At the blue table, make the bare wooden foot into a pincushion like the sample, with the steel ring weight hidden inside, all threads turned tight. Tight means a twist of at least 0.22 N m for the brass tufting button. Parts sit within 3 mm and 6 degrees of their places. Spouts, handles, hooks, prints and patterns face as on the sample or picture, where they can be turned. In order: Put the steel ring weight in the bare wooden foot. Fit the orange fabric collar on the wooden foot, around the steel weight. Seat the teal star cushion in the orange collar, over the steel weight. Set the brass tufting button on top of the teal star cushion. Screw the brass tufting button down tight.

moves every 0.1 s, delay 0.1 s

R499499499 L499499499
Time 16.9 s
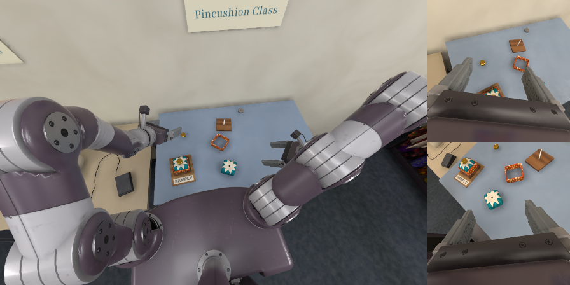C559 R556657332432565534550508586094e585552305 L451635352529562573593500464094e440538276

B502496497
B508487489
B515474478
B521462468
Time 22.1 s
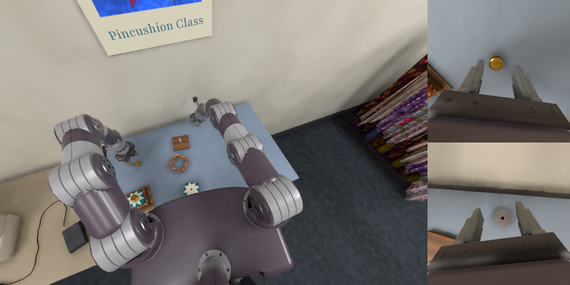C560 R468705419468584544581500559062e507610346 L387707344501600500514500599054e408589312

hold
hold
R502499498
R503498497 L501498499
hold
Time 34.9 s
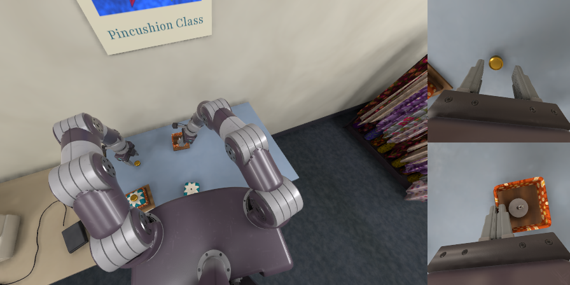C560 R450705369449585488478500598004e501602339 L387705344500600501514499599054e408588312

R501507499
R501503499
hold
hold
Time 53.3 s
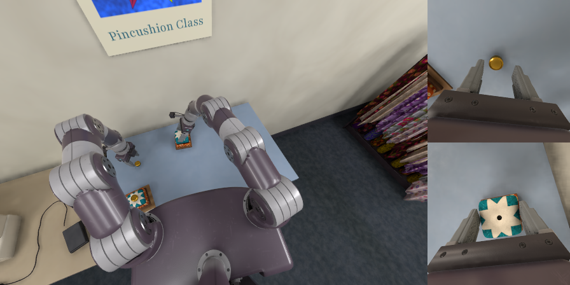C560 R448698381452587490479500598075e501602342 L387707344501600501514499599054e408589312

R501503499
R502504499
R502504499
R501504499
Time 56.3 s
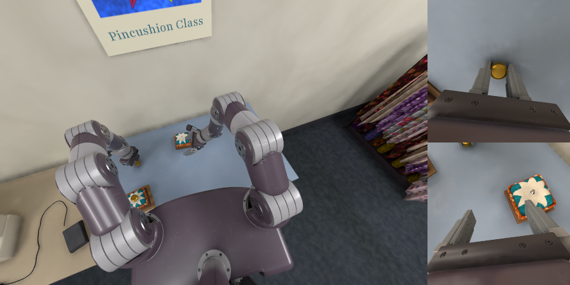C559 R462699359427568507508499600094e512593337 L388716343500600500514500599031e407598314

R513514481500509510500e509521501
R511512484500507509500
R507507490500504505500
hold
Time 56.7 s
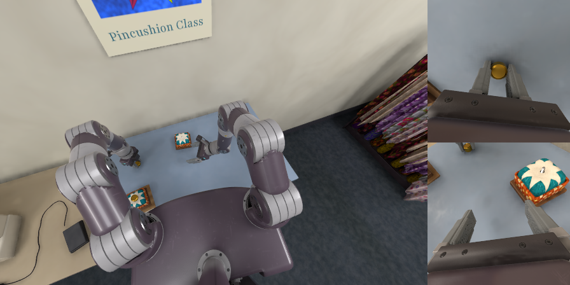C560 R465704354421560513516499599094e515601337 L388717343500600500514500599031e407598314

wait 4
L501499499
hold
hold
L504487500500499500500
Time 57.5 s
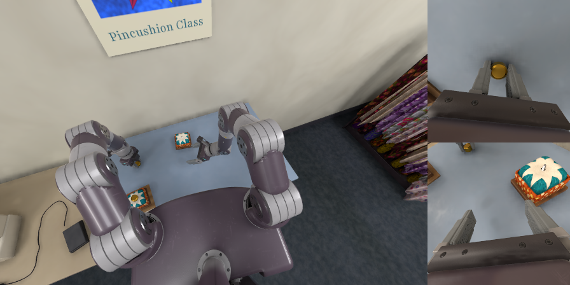C560 R465704354421560513516500599094e515601337 L388717343500600500514500599031e407598314

L508475503500497500500
L515470508500491500500
L522471513500485499500
L527474517500482499500
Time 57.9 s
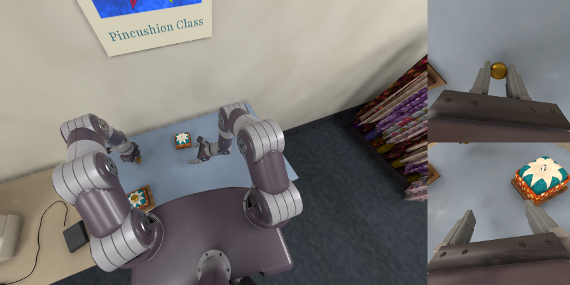C559 R465704354421560513516500599094e515601337 L393706346500600501501499600031e412588314

L530477519500481499500
L532482520500481499500
L532486521500481500500
L533491522500482500500
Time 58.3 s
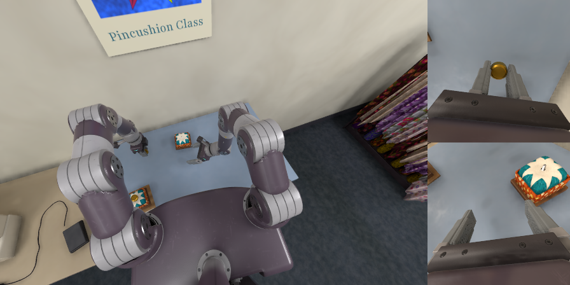C560 R465704354421560513516500599094e515601337 L406698355500600500473500596031e421583317

L534494522500482499500
L535497522500481499500
L536498523501481499500
L536500523501481499500
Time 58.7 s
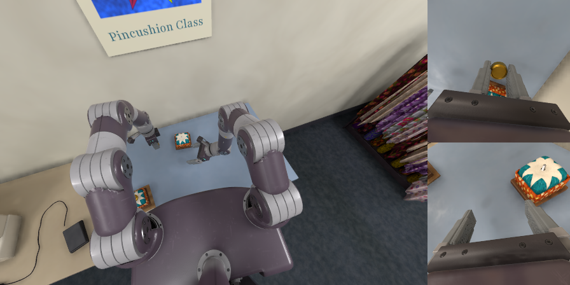C560 R465704354421560513516500599094e515601336 L421697365500600500447500585031e431585322

L535500523501481499500
L535499523500481499500
L535499523500481500500
L535499523501481500500
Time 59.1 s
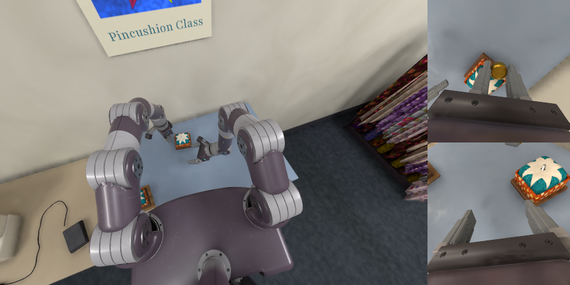C560 R465704354421560513516500599094e515601336 L435697376500600500425500566031e440591326

L534499522501482499500
L530499519501484499500
L523499514500486499500
L512499507500483499500
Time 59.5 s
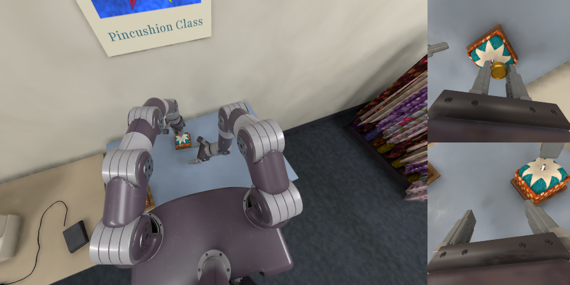C560 R465704354421560513516500599094e515601336 L448697384500600500411500546031e447598328

L504499502501478500500
L500499499501472500500
L499499498500469499500
L499499499500471499500
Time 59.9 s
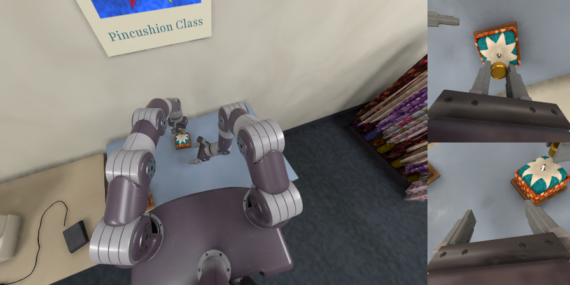C560 R465704354421560513516500599094e515601336 L449698385500600500400500508031e448598329

L500499499500476500500
L500498499500485500500
L500498499
hold
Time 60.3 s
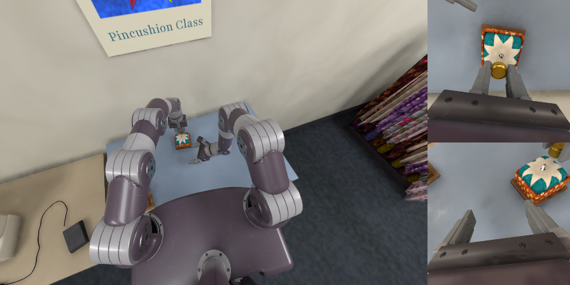C560 R465704354421560513516500599094e515601336 L449697385500600500401500485031e448598329

hold
hold
hold
L499499498
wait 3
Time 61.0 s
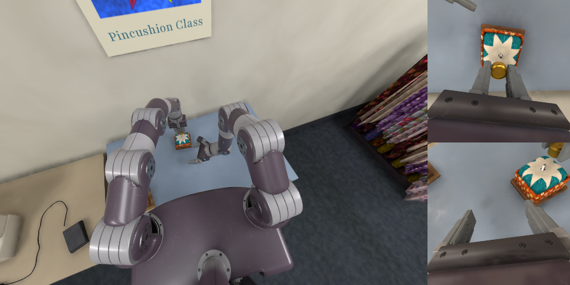C560 R465704354421560513516500599094e515601336 L449697385500600500401500485031e448598328

R496505500 L501501494
R491512501 L501503489
R489515502 L500504488
R490514502 L499503489
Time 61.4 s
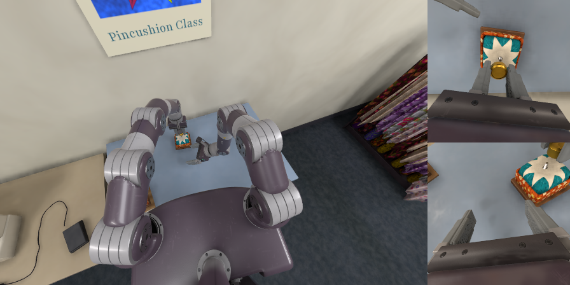C560 R462707354421560513516500599094e512605336 L449699383500600500401500485031e448596328

R490513501500501500500 L500501493
R491511501 L500499497
R495506501
hold
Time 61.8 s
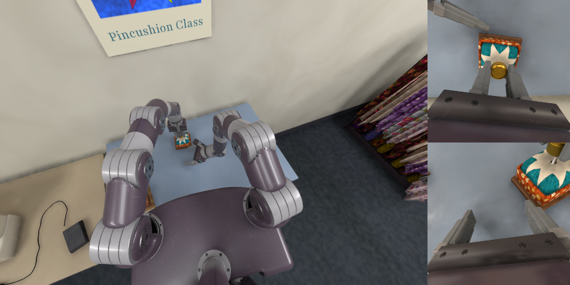C560 R458713355421560513517500599094e510611336 L449699381500600500401500485031e448595327

R501500498
hold
hold
R500499499
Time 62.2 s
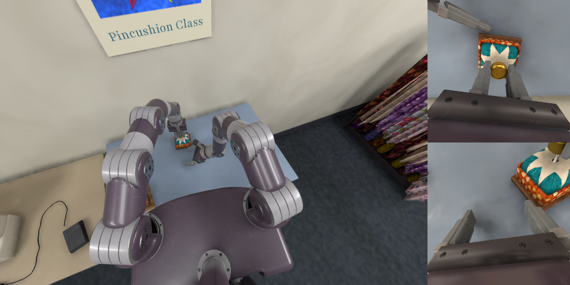C560 R458713355421560514517500599094e510611336 L449699381500600500401500485031e448595327

R499499499
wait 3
L501500499
L501502500
L501504500
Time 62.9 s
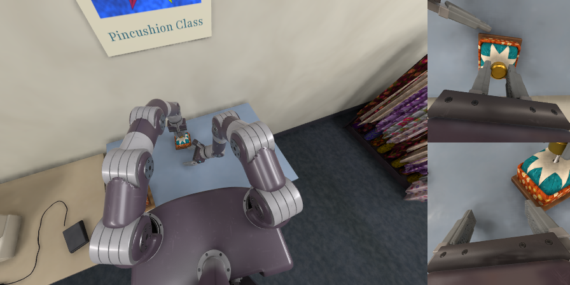C560 R458713355421560514517500599094e510611336 L449700381500600500401500485031e448596328

R500499500 L500504500
R499500503 L500505499
R499501506 L500504499
L500502499
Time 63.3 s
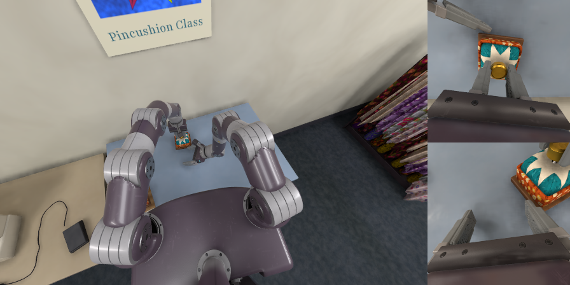C560 R458714357421560514517500599094e510612336 L449702381500600500401500485031e448599328

hold
hold
L500500499500514500500
L500501499500530500500
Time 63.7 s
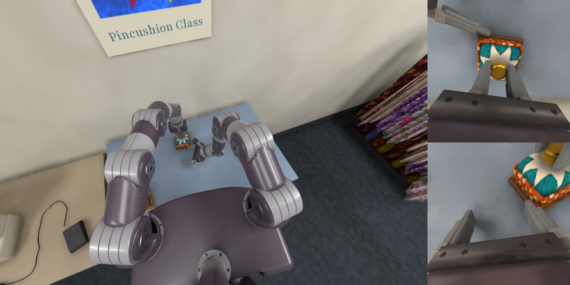C560 R458714357421560514517500599094e510612336 L449703381500600500401500487031e448599328

L500501498501541500500
L500500498500546500500
L501501498500549500500
L501501499500550500500
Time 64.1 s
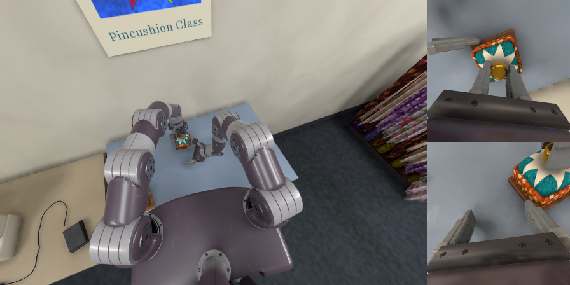C560 R458714357421560514517500599094e510612336 L449703381500600500412500547031e448599328

L500501499500550500500
L500501499500550501500
L500501498500550501500
L500501498500549501500
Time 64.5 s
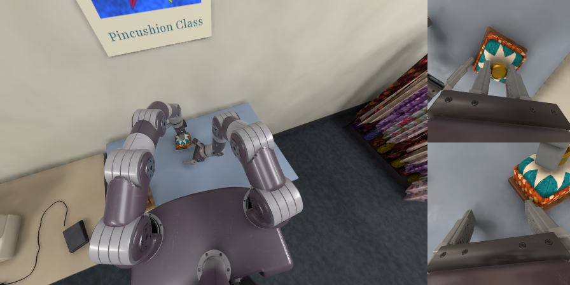C560 R458714357421560514517500599094e510612336 L449703381500600500467500595031e448599328

L500501498500549501500
L500501498500550501500
L500501498501550501500
L500501497501550501500
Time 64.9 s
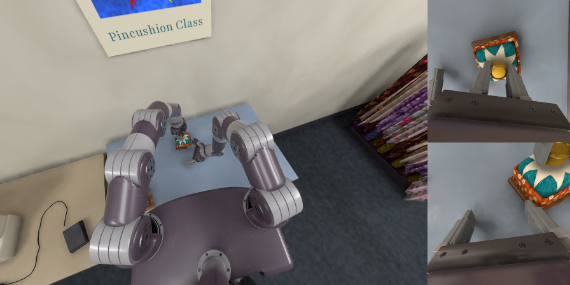C560 R458714357421560514517500599094e510612336 L449703381500600500548500588031e448599328

L500501497500550501500
L500501498500549500500
R499499500 L500501498500543500500
L500501498500535501500
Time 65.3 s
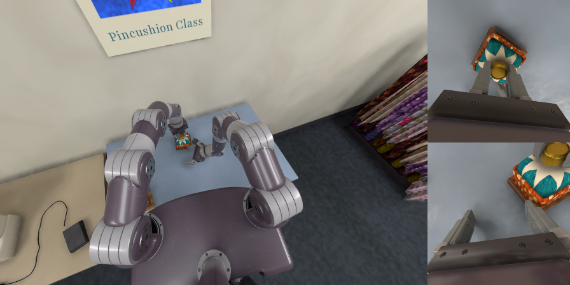C560 R458714357421560514517500599094e510612336 L449703381500600500591500542031e448599328

L500501498500521500500
hold
hold
hold
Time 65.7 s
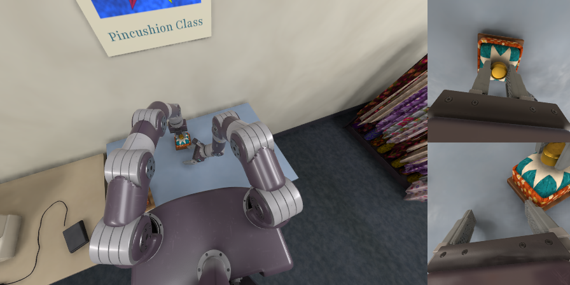C560 R458714357421560514517500599094e510612336 L449703381501600500598499518031e448599328

L500499498500500500513
L500498498500498500500
L501498498500484500500
L501498498500469500500
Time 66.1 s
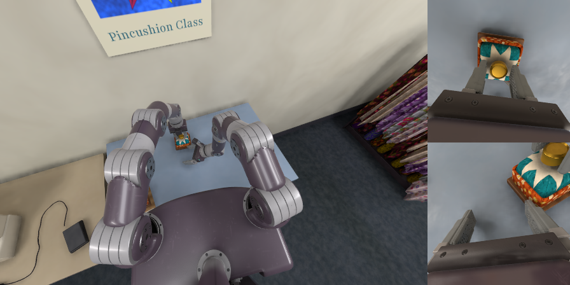C560 R458714357421560514517500599094e510612336 L449703381500600500596500527044e448598328

L500499499500457500500
L500499499500449500500
L500499499500446499500
L500499499500446499500
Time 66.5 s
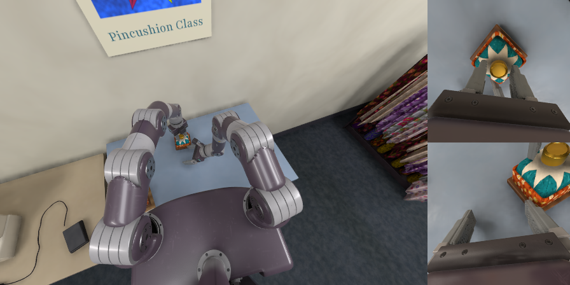C560 R458714357421560514517500599094e510612336 L449703381501600500546500589044e448598328

L500499499500446500500
L500499499500446500500
L500499499500446499500
L500499499500446499500
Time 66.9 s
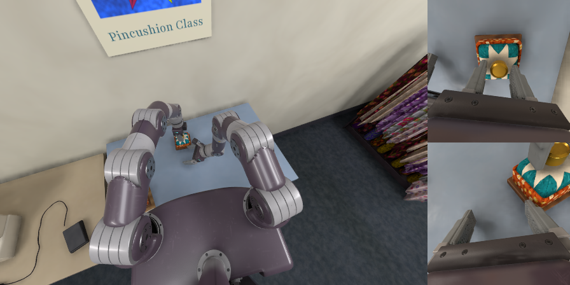C560 R458714357421560514517500599094e510612336 L449703381500600500477500597044e448598328

L500499499500447500500
L500499499500447500500
L500499499500446499500
L500499499500446499500
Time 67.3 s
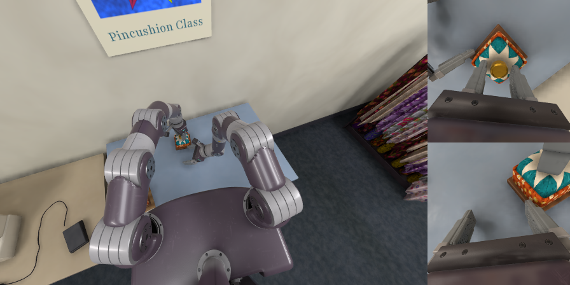C560 R458714357421560514517500599094e510612336 L449703381500600500410500543044e448598328

L500499498500446499500
L500499498500446499500
L500499499500446499500
L500499499500446499500
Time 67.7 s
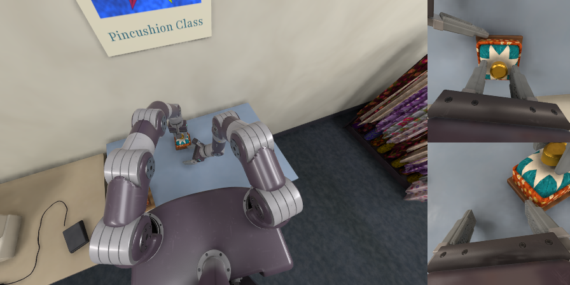C560 R458714357421560514517500599094e510612336 L449703381500600500404500474044e448598328

L501499499500446500500
L501499499500446500500
L500499499500446499500
L500499499500446499500
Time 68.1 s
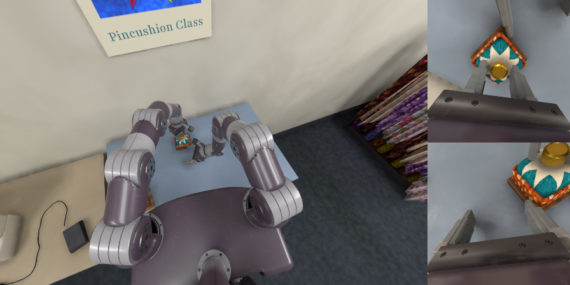C560 R458714357421560514517500599094e510612336 L449703381500600500453500412044e448599328

L500499499500446499500
L500499499500447500500
L500499498500446500500
L500499498500446499500
